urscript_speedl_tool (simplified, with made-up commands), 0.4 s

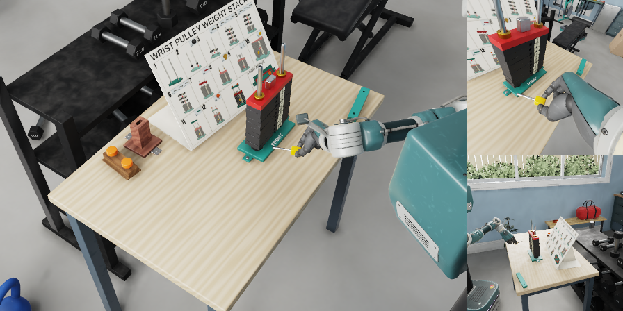R 172 1001 915, -44 89 10, 24 0 97, 5, tips 16 32 124, 16 59 125, 6 45 63, -10 43 56, -22 42 51. Base. Camera 1108, 0 75 67, 100 0 0

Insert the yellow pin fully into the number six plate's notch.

speedl(in_tool([-0.019, 0.140, -0.002, -0.33, -0.01, 0.63]), a=5)
rq_move(255)
set_thumb([0.000, 0.000, 0.000])
set_index([0.000, 0.000, 0.000])
set_middle([0.000, 0.000, 0.000])
set_ring([0.000, 0.000, 0.000])
set_little([0.000, 0.000, 0.000])
set_base([0.000, 0.000, 0.000])
